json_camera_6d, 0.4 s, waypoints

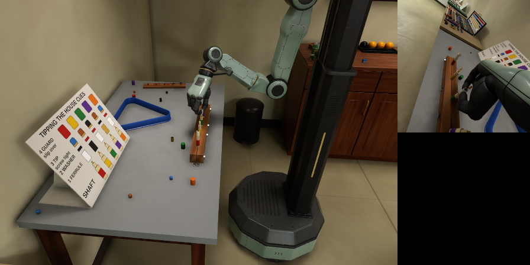R 8 -87 1312, -2 85 53, -53 44 -73, 1, tips 22 40 128, 25 67 131, 8 54 76, -13 52 68. Base. Camera 767, 1 -83 -55
{"arm": {"position": [0.008, -0.087, 1.312], "rotation": [0.850, 0.293, -0.438, -0.527, 0.441, -0.726], "gripper": 0.001, "thumb": [0.022, 0.040, 0.128], "index": [0.025, 0.067, 0.131], "middle": [0.008, 0.054, 0.076], "ring": [-0.013, 0.052, 0.068]}, "base": [0.000, 0.000, 0.000]}

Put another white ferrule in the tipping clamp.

{"arm": {"position": [0.008, -0.078, 1.319], "rotation": [0.850, 0.295, -0.437, -0.527, 0.440, -0.727], "gripper": 0.000, "thumb": [0.023, 0.045, 0.127], "index": [0.025, 0.062, 0.129], "middle": [0.008, 0.054, 0.077], "ring": [-0.013, 0.052, 0.068]}, "base": [0.000, 0.000, 0.000]}
